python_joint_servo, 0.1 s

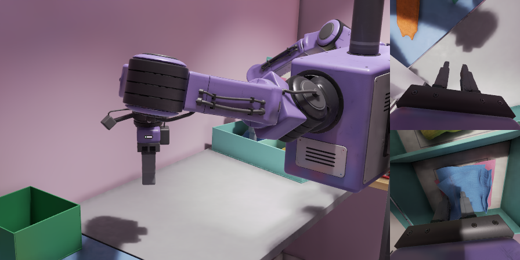R joints 108 36 21 57 -19 -67 22, 597 -451 47, 0 1 -100, 16 99 1, 26. L joints 139 70 37 127 -54 -92 -59, 400 288 162, 0 0 -100, 71 -71 0, 29. Torso joints 755. Base. Camera -424 1126 625, 61 -74 -29, -77 -64 2
right.servo_j([1.885, 0.624, 0.368, 0.988, -0.332, -1.165, 0.380])
right.gripper.move(0.026)
left.servo_j([2.434, 1.230, 0.645, 2.219, -0.937, -1.605, -1.032])
left.gripper.move(0.029)
torso.move(0.755)
base.move(0.000, 0.000, 0.000)

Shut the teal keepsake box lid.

right.servo_j([1.879, 0.629, 0.370, 0.976, -0.327, -1.172, 0.370])
